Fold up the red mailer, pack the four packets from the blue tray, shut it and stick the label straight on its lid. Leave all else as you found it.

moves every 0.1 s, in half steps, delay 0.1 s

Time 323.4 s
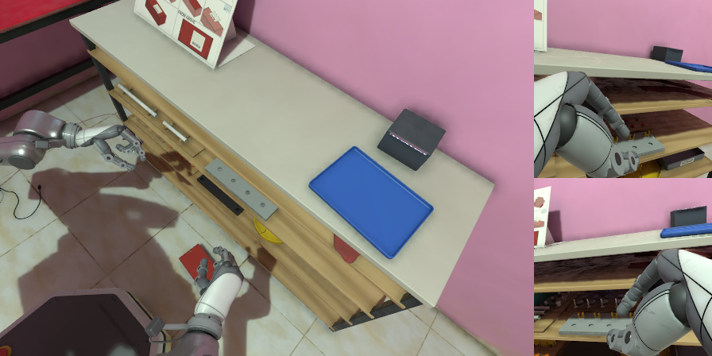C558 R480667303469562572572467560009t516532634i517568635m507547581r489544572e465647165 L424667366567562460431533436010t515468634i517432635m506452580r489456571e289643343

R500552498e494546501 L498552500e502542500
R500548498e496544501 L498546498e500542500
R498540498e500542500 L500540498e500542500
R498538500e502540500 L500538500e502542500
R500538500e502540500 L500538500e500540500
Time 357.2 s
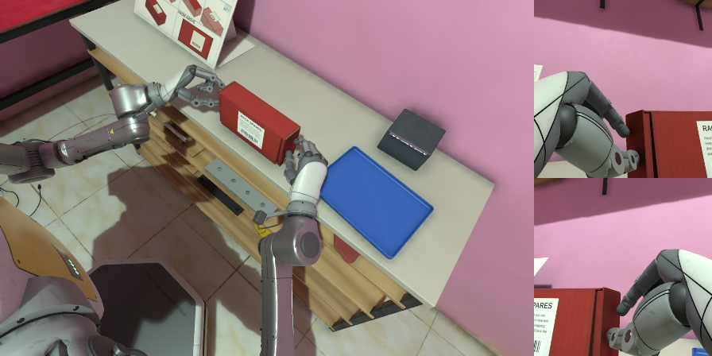C558 R525635359482538591546421541008t516533634i517568635m507547581r489544572e514669224 L478635401593537495465579449008t516467634i517432635m506453580r489456572e349676366

R491496509499500504500 L509496491496500499500
R490492511495500509500 L511492494491500505500
R492488513490500513500 L510490498485502508500
R494488515487498516500e551458510 L512488498482502509500
R493486517485498518500 L512488500480500513500
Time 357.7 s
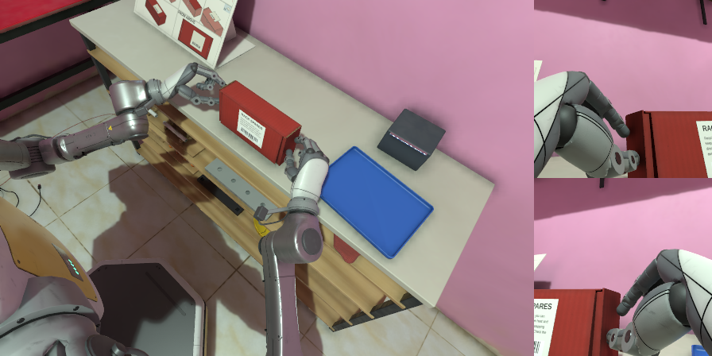C558 R525634360481541589549425545009t516532634i517568635m507547581r489544572e519665224 L479634401591541493462574445009t516467634i517432635m506453580r489456572e349674370

R495486517483500520500 L514486500478500515500
R495488517479500521500 L514488500477500517500t500502501
R495490517478500523500 L516490502475500518500
R497490520476500523500 L516490502473500520500
R497492522474500524500 L518490503473500520500
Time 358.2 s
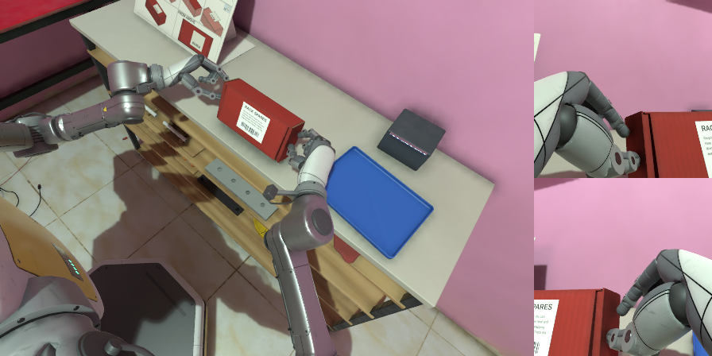C558 R527632363472553580560444557009t516533634i517568635m507547581r489544572e535647225 L480632404583553484451556433010t515469635i517432635m506453580r489456572e351665383

R497494522474500526500 L517492505472498522500t500499500e526452553
R497496520474502526500 L517494505470498524500
R497498522472502526500 L517498505468498523500
R497500522472502526500 L517500505468500523500t500498500
R497502522471500528500t500498500e530426543 L517502507470500524500
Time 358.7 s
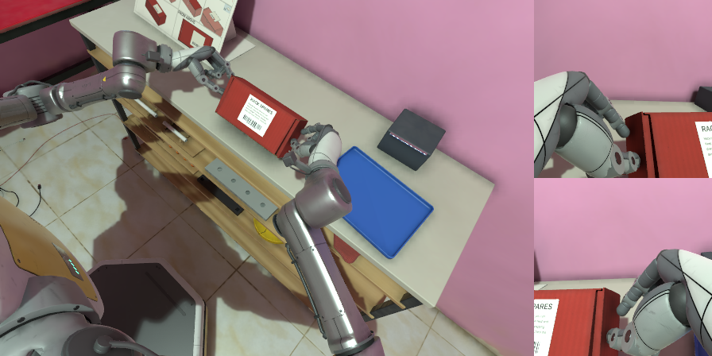C558 R529632366460564565569475568008t516533634i517568635m507547581r489544572e548626231 L482632407570564469442525422010t515469635i517432635m506453580r489456572e355651397

R497502522471500528500e524434544 L517504505470498524500
R499504522470502526500e517446549 L517506505470498526500
R499508522470502526500t500497501e513454549 L517508505470498526500
R499510522472502526500e510460552 L517510505470498524500
R497512522474502524500e507470550 L517512505472498522500t500502500
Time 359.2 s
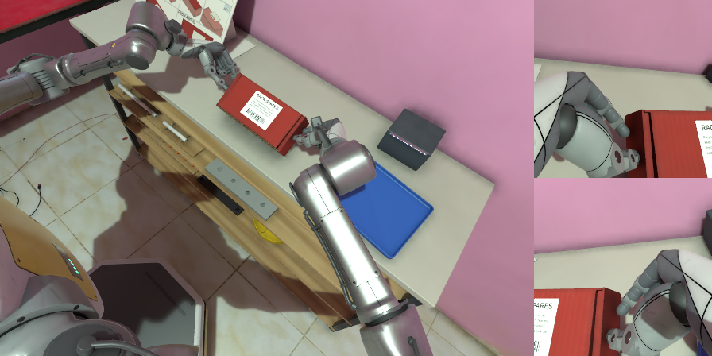C558 R531634370443568547571511570008t516533634i517568635m507547581r489544572e553608240 L484634411554568451440490420007t516466634i517432635m506453580r489456572e362638406

R497512520474502522500 L516512504472498522500
R495512519474502522500t500498501 L514512502474498522500t499503500
R495514517475502520500 L514514500477498521500t499504501
R495514517477502519500t500499501 L514516500477500519500t499505501
R494514515479502517500 L512516498479500517500
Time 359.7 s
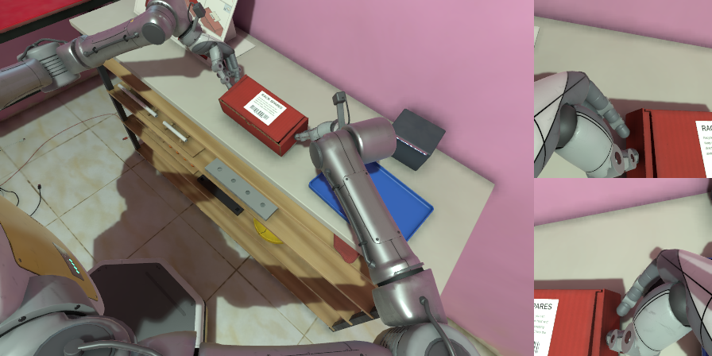C558 R533638373430564531565541564010t515531634i517568635m507547581r489544572e555602251 L486638415541564435446459426007t516465633i517432635m506453580r489456572e370630411

R492514515481502515500t500500501 L510514498481498515500t499505501
R492512513484502514500 L511512496484498514500
R492510513488502512500 L511512494486498512500t499504501
R490506511491502509500 L511506492491498509500
Rt500498500
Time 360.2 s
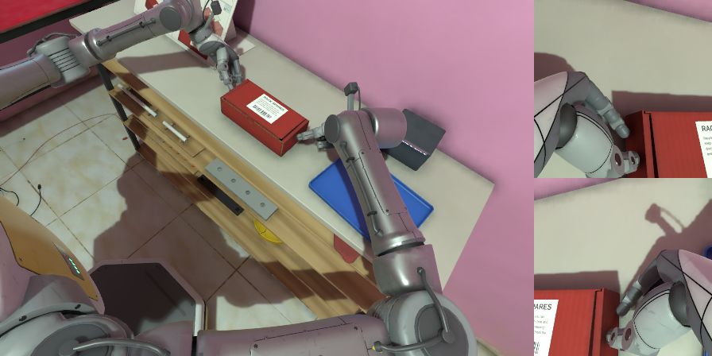C558 R534642375421558522558559556008t516534635i517568635m507547581r489544572e554601259 L487642416532557425453441435010t516468634i517432635m506453580r489456572e377627412

R487498506
Rt500497500 L506498487
Rt499496500 Lt500501501
Rt499495501
R490498502t499495501 L505498491t500500501
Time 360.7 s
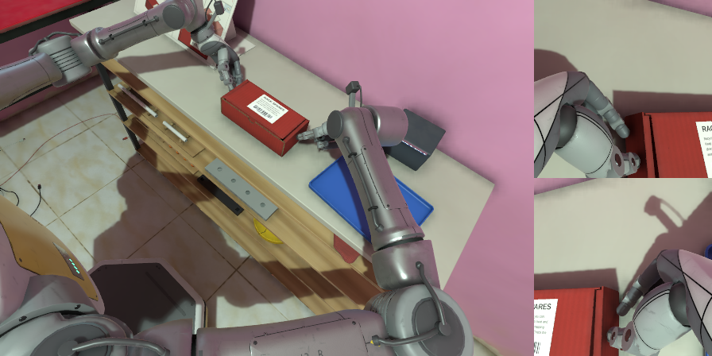C558 R534642376420557520557561554006t516535634i517568635m507547581r489544572e554601261 L487642417531557424454439436011t515470634i517432635m506453580r489456572e378627412

R496496497t499495501 L499498496t500500501
R503496490t499495501 L492496501t500500501
R506492489 L487492504502498500500t500499500
R506482489501500496500t500500501 L483484504504500499500
R498456488503496490500t501503499 L478460497511500496500t500498499
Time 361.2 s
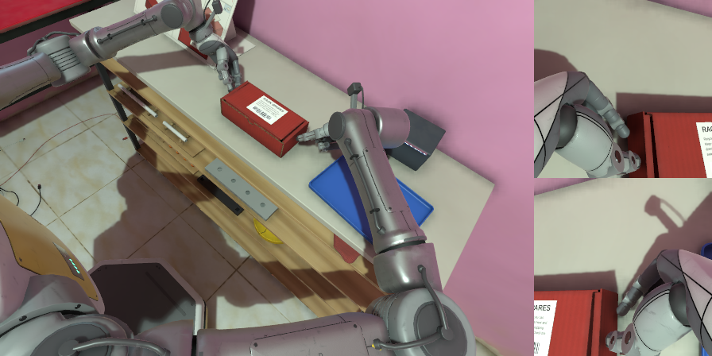C558 R535642375420557521558561554012t515529635i517568635m507547581r489544572e554601259 L486641417531557424454439435011t515469636i517432635m506453580r489456572e377626412

R490438486506492485500 L474440488517500493500
R484442485507490479500 L470434481522502491500
R474458486506490475500t500501500e503466496 L472444482520502491500
R457476491507490471500 L474454484517502493500
R440486497507490467500 L474464484517502495500
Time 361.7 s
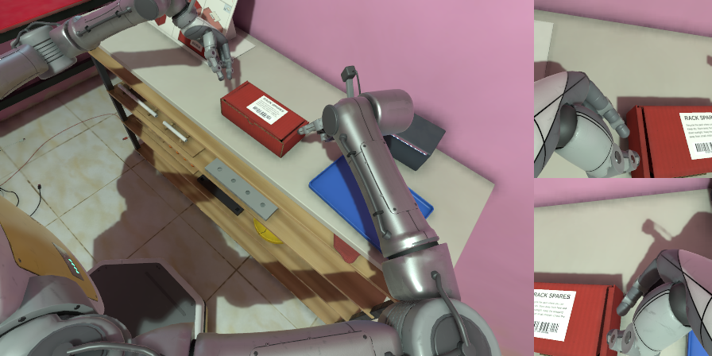C558 R532630371429568519563549561009t516532634i517568635m507547581r489544572e555593256 L480629415535566433450453427009t516467635i517432635m506453580r489456572e369622414

R429490499505492466500 L474466482515502494500
R427494503505492468500 L472468482515502494500
R434502508505492470500 L471466479519504493500
R446510510502494476500 L469466477521504493500
R462514508500498484500 L466470472521504493500
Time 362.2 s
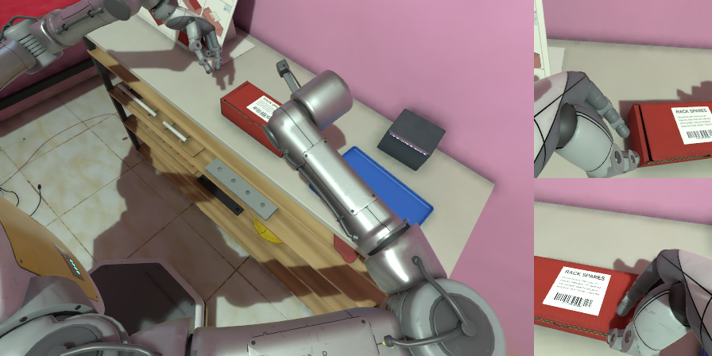C558 R516629372451586518569525568009t516533634i517568635m507547581r489544572e554591261 L472620411538574445446469422009t516467635i517432635m506453580r489456572e361619414

R477518505499500492500 L464474472521502493500
R490518502501498496500 L464476472521502493500
R496516499 L466482472521504495500
R498510498 L477490480514504498500
L487494490506502499500
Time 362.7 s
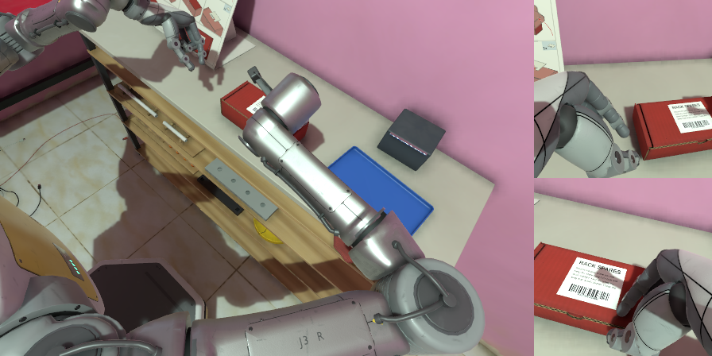C558 R511634373459589517570519569008t516533634i517568635m507547581r489544572e553593266 L463614405542581460443489418009t516467635i517432635m506453580r489456572e351617414

Ri499502501
hold
hold
Ri499503501
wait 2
Ri499504501 L501498496
hold
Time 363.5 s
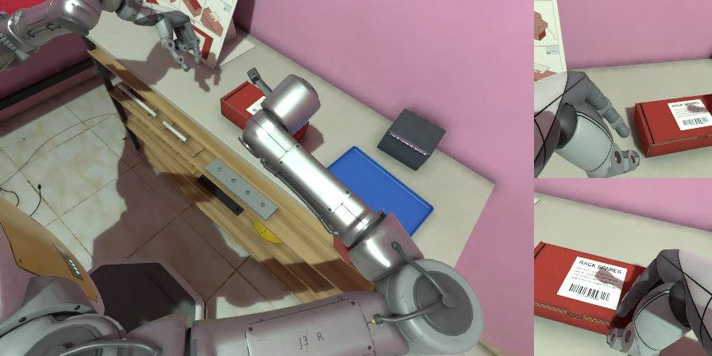C558 R511634373459589517570519569008t516533634i516567635m507547580r489544572e553594266 L462613404542582462443491419009t516467635i517432635m506453580r489456572e350617413

L499500496
L498500498
Ri499505500
hold
R500496498
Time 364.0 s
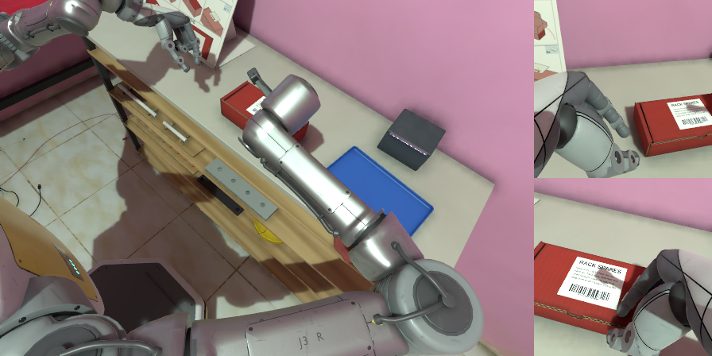C558 R511634373459589517570519569008t516533634i516568635m507547580r489544572e553594266 L462613403542582462443491419009t516467635i517432635m506453580r489456572e350617413

R500486498i499505501
R500474498
R499466496i500499500
R500464488504502501500i500497500
R503462478508502503500
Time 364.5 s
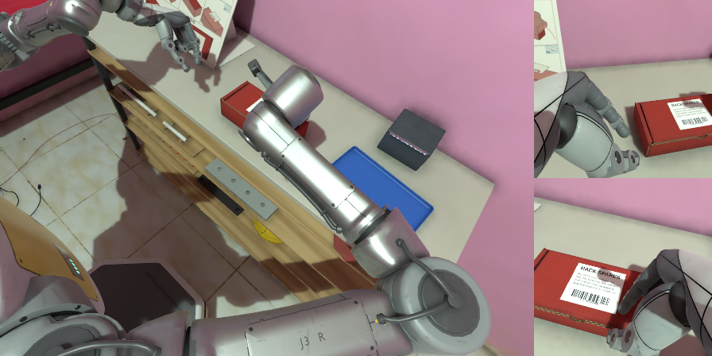C558 R511629373458589517570519569010t516533634i516571636m507547581r489544572e553591266 L462613403542582462443491419009t516467635i517432635m506453580r489456572e350617413

R505470481i500498500
R502486490
hold
R498498500
hold
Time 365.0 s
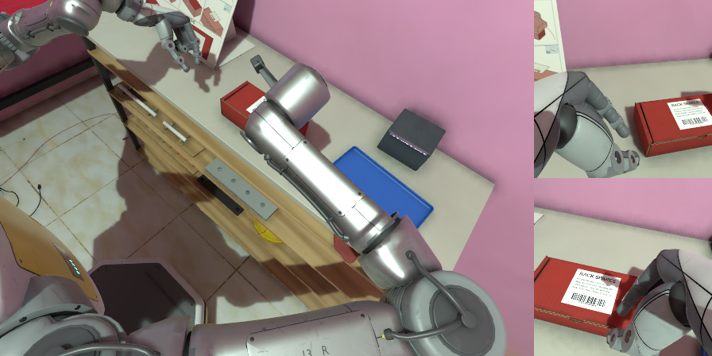C558 R511624371457588520570518569009t516533634i516569636m507547580r489544572e554589262 L462613403542582462443491419009t516467635i517432635m506453580r489456572e350617413

hold
hold
R499498496
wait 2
R503498496502500500500
R513488480504500501500t499497500i500503500 Lt499504499i499496500
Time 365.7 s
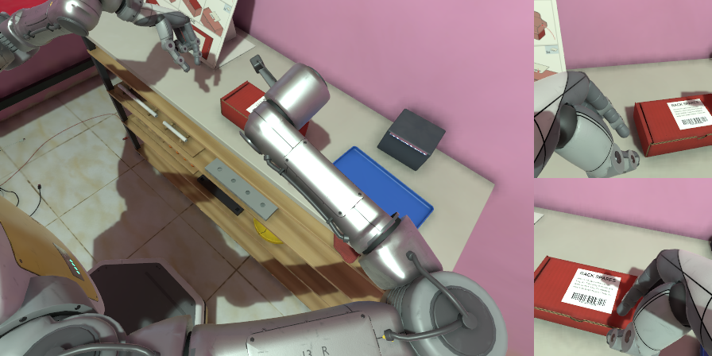C558 R511624370457588520570518569009t516533634i516569636m507547580r489544572e554589262 L462613403542582462443491419009t516467635i517432635m506453580r489456572e350617413

R524480463506502501500t499493500i500507500e508486447 Lt499507499i499493500
R529476456508502503500t498490500i500510500 Lt498510500i499490500
R531474456508502503500t498489500i500511500 Lt498511500i500489500
R533474456506500503500t498489500i500511500 Lt498511500i500488500
R533474456506500503500t499490500i500510500 Lt498510500i500489500
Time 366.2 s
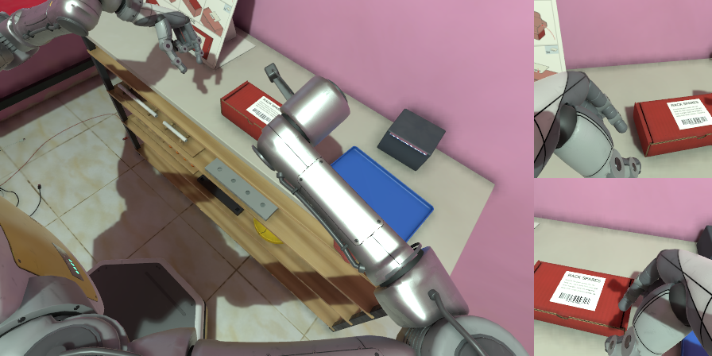C558 R517619362456586526571515569023t514523634i516578636m507547580r489544572e555586249 L462613403542582462442491419023t514477634i516422635m506453580r489456572e350617413

R531474456508502503500 Lt499507500i500493500
R529476456508502503500
R531476456508502503500
R528476460506500503500
R516484476504500501500
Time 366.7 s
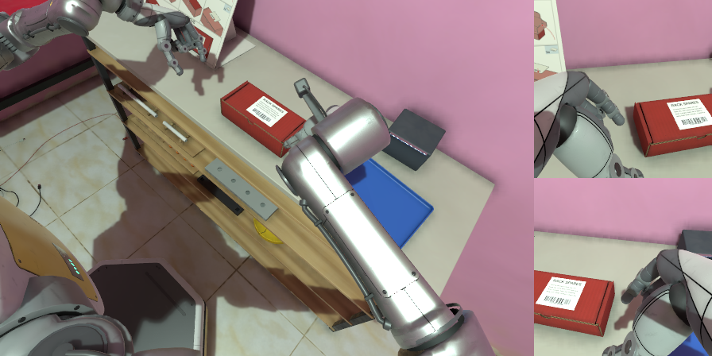C558 R526612351454583532571512569037t513514634i516588636m507547580r489544572e554582230 L462613403542582462442491419038t512487634i516411635m506453580r489456572e350617413

R505494491
hold
R498498500
hold
hold
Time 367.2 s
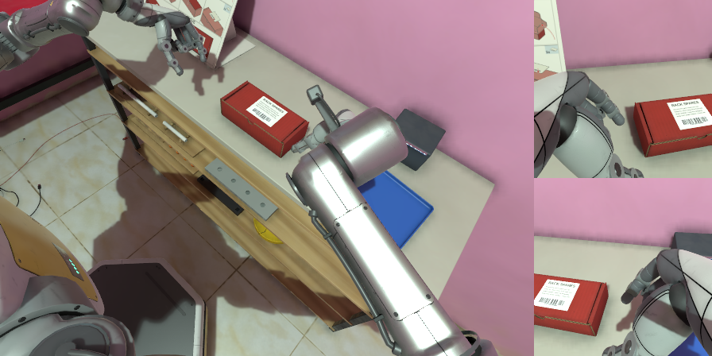C558 R528611348454582534571511569037t513514634i516588636m507547580r489544572e553580226 L462613403542582462443491419038t512487634i516411635m506453580r489456572e350617413

hold
hold
L496496497
hold
L498498500
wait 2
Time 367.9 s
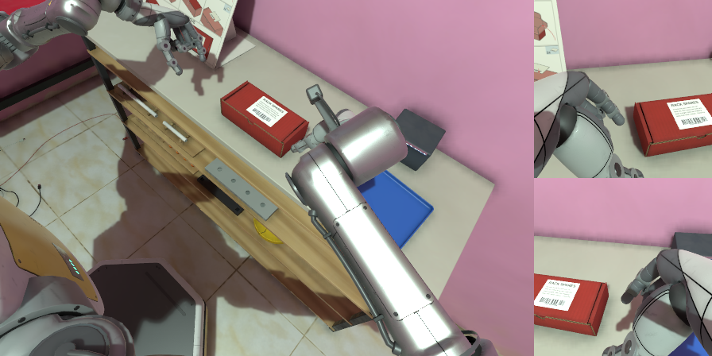C558 R528610348454582534571511569037t513514634i516588636m507547580r489544572e553580226 L461613403542582462443491419038t512487634i516411635m506453580r489456572e349616413

hold
hold
hold
hold
hold
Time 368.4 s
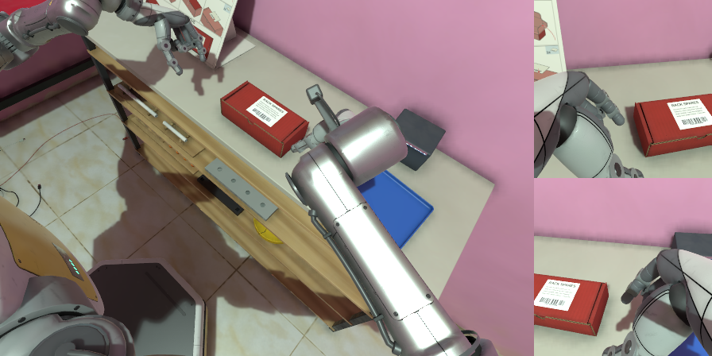C558 R528610348454582534571511569037t513514634i516588636m507547580r489544572e553580226 L462613403542582462443491419038t512487634i516411635m506453580r489456572e350616413

hold
hold
hold
hold
hold
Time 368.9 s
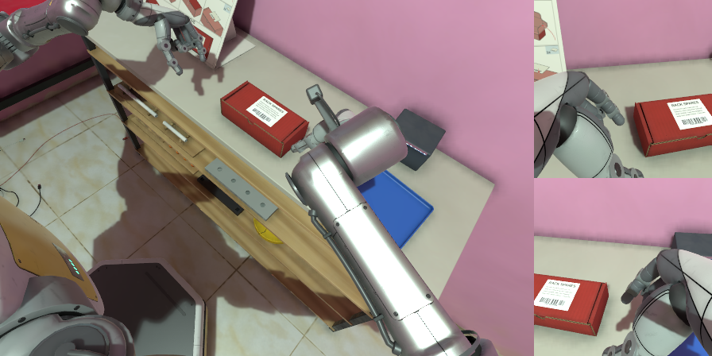C558 R528610348454582534571511569037t513514634i516588636m507547580r489544572e553580226 L462613403542582462443491419038t512487634i516411635m506453580r489456572e350617413

done
